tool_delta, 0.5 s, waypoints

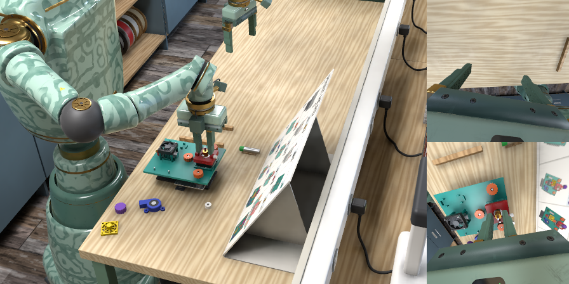R -81 948 1201, 0 100 0, 94 0 -34, 20. L 26 904 1659, 1 100 0, -60 0 -80, 110. Base. Camera 1055, -4 61 79, 100 6 0

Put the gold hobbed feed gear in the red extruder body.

R499501494500500500501 L500500501 B500500500
